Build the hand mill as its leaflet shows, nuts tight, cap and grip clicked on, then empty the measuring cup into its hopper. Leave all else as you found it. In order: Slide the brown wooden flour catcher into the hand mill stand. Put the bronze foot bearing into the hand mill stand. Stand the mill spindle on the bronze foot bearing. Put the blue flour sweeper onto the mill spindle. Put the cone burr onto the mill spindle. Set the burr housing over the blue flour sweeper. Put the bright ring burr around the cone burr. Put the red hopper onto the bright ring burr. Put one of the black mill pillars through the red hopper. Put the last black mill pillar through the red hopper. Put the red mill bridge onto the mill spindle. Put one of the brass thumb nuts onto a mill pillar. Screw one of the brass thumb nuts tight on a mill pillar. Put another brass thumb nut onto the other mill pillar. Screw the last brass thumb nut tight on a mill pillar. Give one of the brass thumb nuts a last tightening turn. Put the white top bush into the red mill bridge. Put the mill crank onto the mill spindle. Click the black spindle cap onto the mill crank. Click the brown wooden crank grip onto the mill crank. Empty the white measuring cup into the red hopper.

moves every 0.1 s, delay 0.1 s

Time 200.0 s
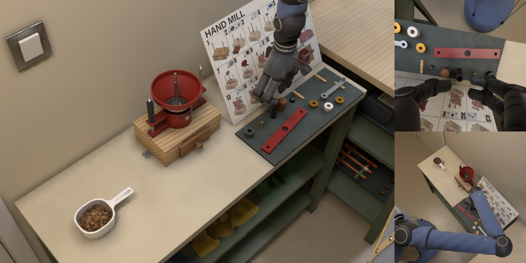C551 R556750486499600497433497426032t500472658i515526660m485526660e649620524

R500514500501501500500e501519502
R500517500e500517502
R500514499e500512501
R500507498
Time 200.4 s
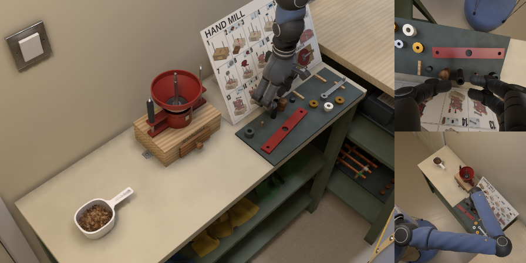C551 R557755487500600498433498426032t500472658i515526660m485526660e648625525

hold
hold
hold
Rt500506500i500496500m500496500
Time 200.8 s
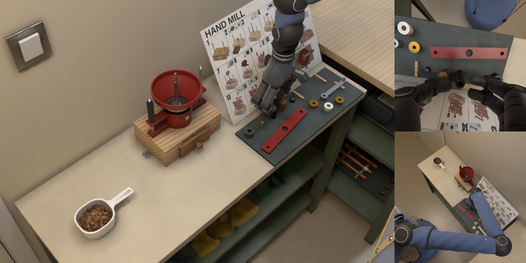C551 R556757486499600498433498426032t500472658i515526660m485526660e648626525

Rt500507500i500495500m500495500
Ri500495500m500495500
Ri500495500m500495500
Rt500502500i500495500m500495500
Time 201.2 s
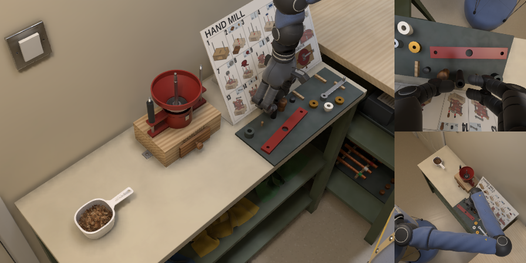C551 R556757487499600498433498426021t500478658i515522660m485522660e648626525

Rt500502500i500495500m500495500
Rt500503500i500495500m500495500
Rt500503500i500495500m500495500
Rt500504500i500495500m500495500
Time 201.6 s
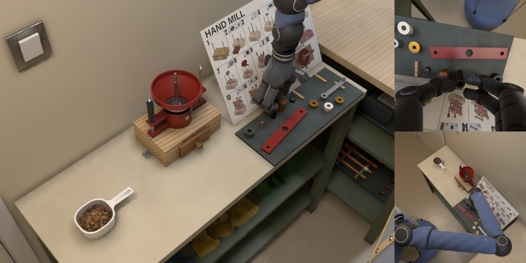C551 R556757486499600498433498426013t500481659i515516660m485516660e648626525

Rt500499500i500500499m500495500
Rm500495500
Rm500495500
Rt500505498i500495499m500498499
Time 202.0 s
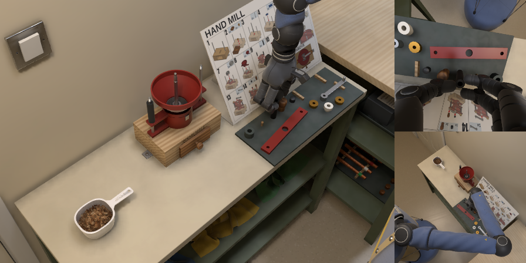C551 R556757487499600498433498426010t500481659i515516660m485510660e648626525

Rt500509496i500492497m500497497
Rt500512494i500490495m500495495
Ri500489495
Ri500487494m500496498
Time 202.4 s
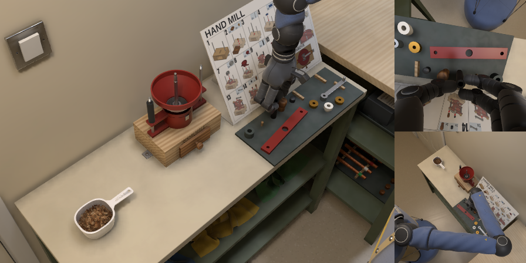C551 R556757486499600498433498426005t500483658i515516661m485506657e648626525

Rt500507496i500489495m500500501
Rt500504498i500491496m500503503
hold
hold
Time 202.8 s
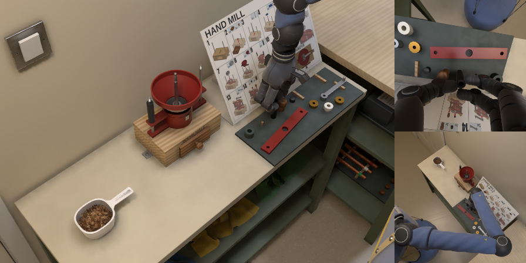C551 R556757486499600498433498426004t500484658i515516661m485505657e648626525

Rt500504498
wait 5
R500488499
R499475499500501500500
R489464498500506500500
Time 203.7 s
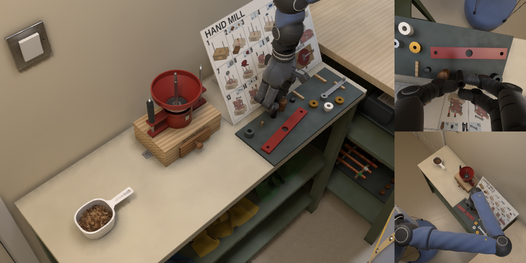C551 R556755487499600498433498426005t500484659i515516661m485506658e648625525

R479460497500513500500i500490495m500500499e488483499
R470461498500521500500t500506497m500499499e477480498
R467464498500527499500t500507496i500489494m500498498e475482499
R465464497500530500500t500508496i500488494m500497499e474484498
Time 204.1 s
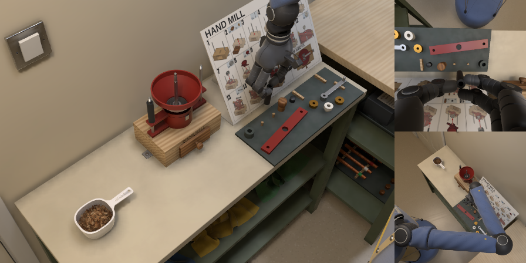C551 R549740487498600498420498440005t500484659i515516661m485506658e644618524

R464463497500531500500t500509495i500487493e473482497
R465463497500531500500m500498499e470470493
R464462498500531500500t500510495i500485493m500498499e471468492
R465462498500530500500m500498499e473473492
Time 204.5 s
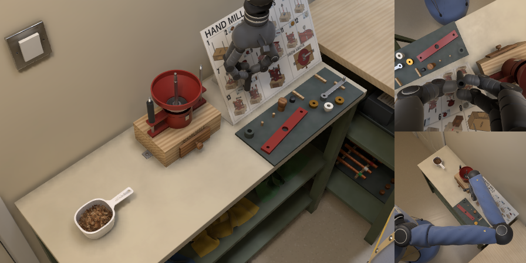C551 R533725486498600499402498482003t500484659i515516661m485503656e632608522

R467465497500530500500e472470489
R468467498501531501500e475473489
R470468498501531501500e478481491
R474472498500530501500e480487492
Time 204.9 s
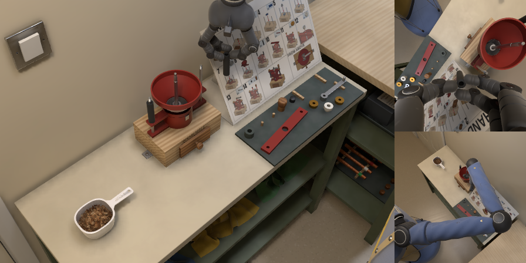C551 R518710486498600500404498528002t500484659i515516662m485501656e619595518

R476476499500530500500e481484491
R480482499500528500500e482481489
R483486498500525501500e484487491
R489497499501515501500
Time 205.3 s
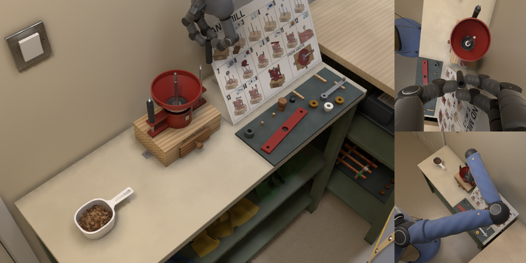C551 R508700486498600501425498566002t500484659i515516662m485501656e610587513

R495508500
R499508500500501500500t500508496m500501501
R500502499t500505498i500488493m500503502
Rt500504499i500489494m500504503
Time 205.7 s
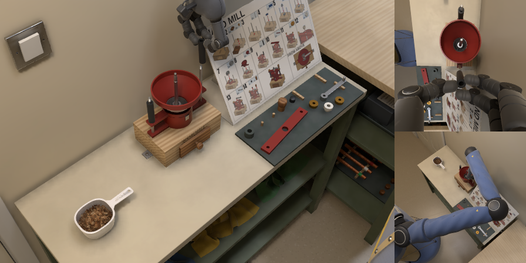C551 R504702486498600501435498576002t500484659i515516662m485501656e607587513

Rt500504498
Rm500502501
hold
hold
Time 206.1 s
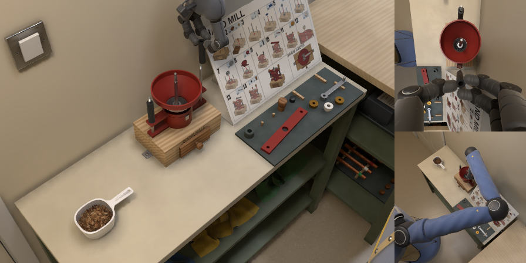C551 R504702486498600501435498576004t500484659i515515661m485505658e607587513

Rt500505498
R500499498t500505497m500499499
R500501498499500502500t500506497i500489493
R501503499499500503500
R502503500499500504500i500488493
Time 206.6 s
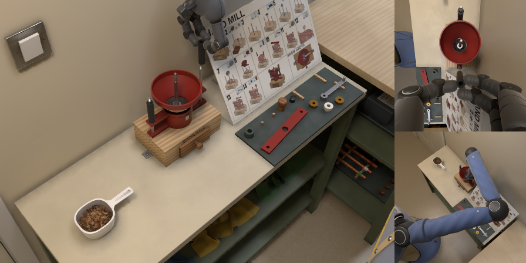C551 R504702486496600501435497576004t500484659i515515661m485505658e608587513

R501502499499500503500
R500501498499500502500
hold
hold
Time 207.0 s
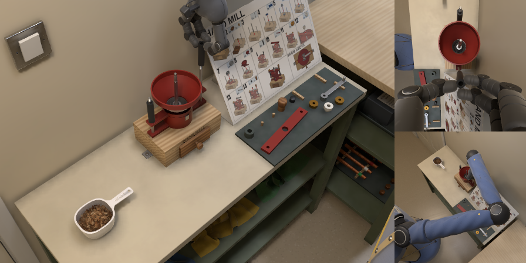C551 R504704486493600499436496576004t500484659i515515661m485505658e612590515

R501498498
hold
hold
R500499499
R500500499
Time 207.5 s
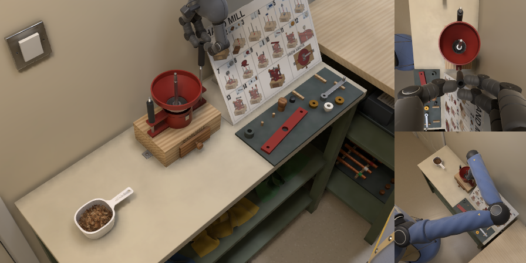C551 R504704486493600499436496576004t500484659i515515661m485505658e612590515

R501500499
R501500499
R501500499
R500500498
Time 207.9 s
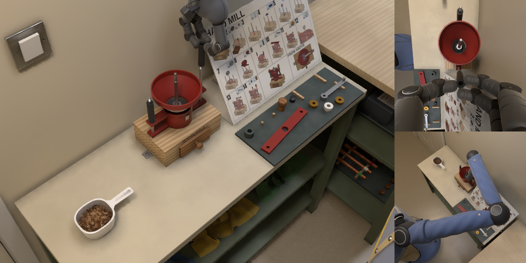C551 R504704487493600499436496576004t500484659i515515661m485505658e612590515

R500500498
R500500498
R501500499
R501500499
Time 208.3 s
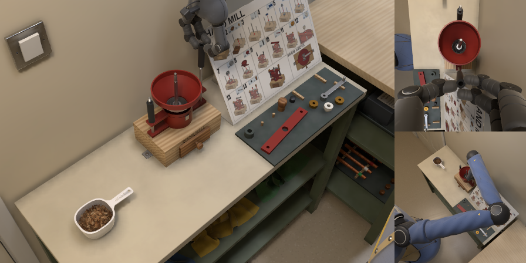C551 R504705486493600499436496576004t500484659i515515661m485505658e612591515

R500500498
R500500498
R500501499
R501503499
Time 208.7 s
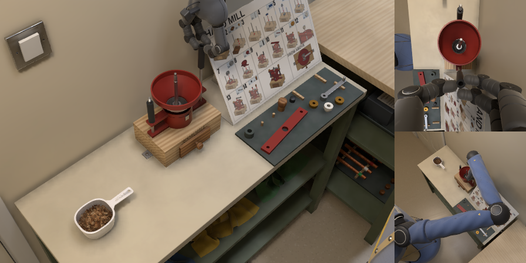C551 R504706487493600499436496576004t500484659i515515661m485505658e612591515

R501504498
R500504498
R500503498
Rt500507497i500487492m500499499
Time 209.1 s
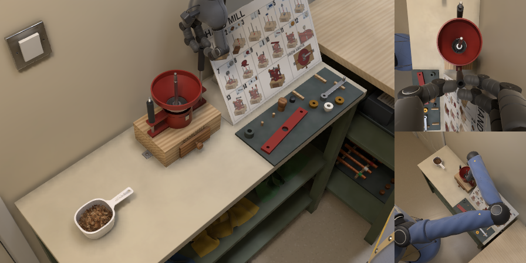C551 R504708487493600499436496576004t500484659i515515661m485505658e611592516

R500500499e498499499
R500499499
Rm500499500
hold
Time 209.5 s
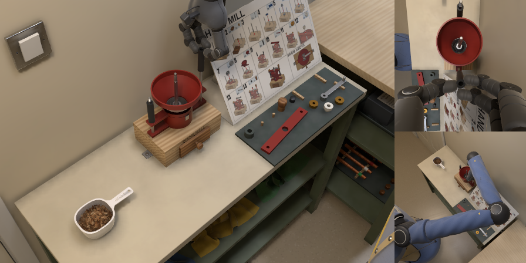C551 R504709487493600499436496576004t500484659i515515661m485504657e611592515

hold
R501510499
R501522498
R500530499
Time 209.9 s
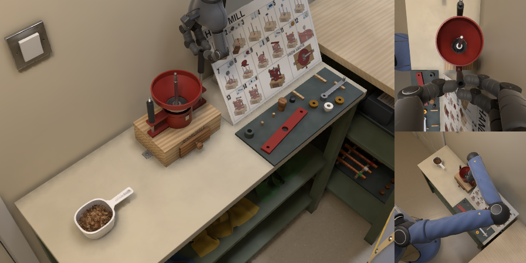C551 R504712486493600499436496576003t500484659i515515661m485503657e611593516

R500531499i500486492e492517503
R501525499t500508496i500486491m500499499
R501515499t500510495i500485491m500498499
R501510499
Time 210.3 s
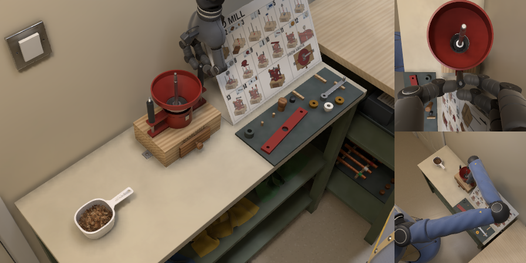C551 R504724486493600499436496576003t500484660i515515661m485503657e608599517

R501509499
R501505499i500484490
hold
hold
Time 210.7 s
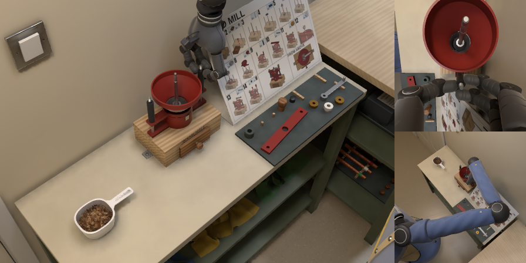C551 R504727486493600499436496576002t500484659i515515661m485501656e607602517

hold
R501500499t500505498i500492496
Rt500499500i500499500
Rt500498500i500501500m500502500
R501498499t500497500i500503500m500503500
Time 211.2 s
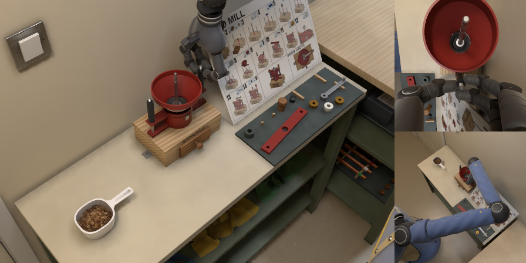C551 R504727486493600499436496576003t500483659i515516661m485501656e607602517

R501497499t500496500i500504500m500505500
R501495499t500493500i500508500m500513502
R500493498t500494499i500506499m500516503
R500490498t500497499i500503499m500514503
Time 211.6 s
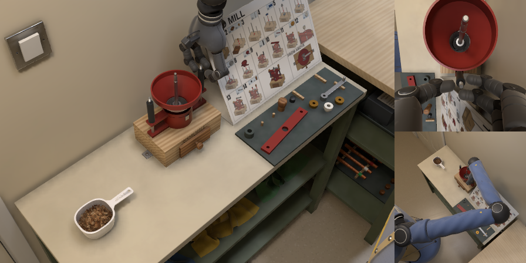C551 R505726487493600499436496576017t500477660i515522661m485510657e608601517

R500487498i500500499
R500486498t500501500m500504502e503493499
R500491498m500502501
R500496499
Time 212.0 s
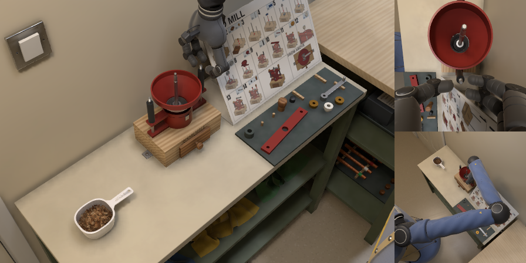C551 R504722486492600499436496576024t500476659i515523660m485521660e609599517

Ri500499500m500501500
hold
R501497498t500496500i500503500m500505500
R503489496500497500500t500491500i500509500m500510500
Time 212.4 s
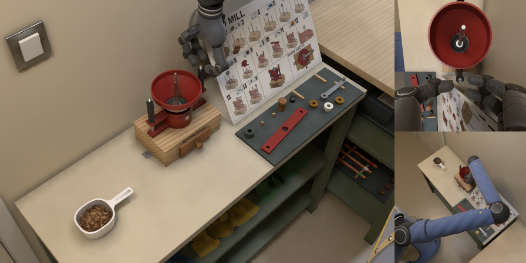C551 R504722487493600499436496576024t500476659i515523660m485522660e608598517

R507482494500493500500
R514480489500485499500
R520484486500476498500m500502500e513490500
R520490486500471498500e511491500
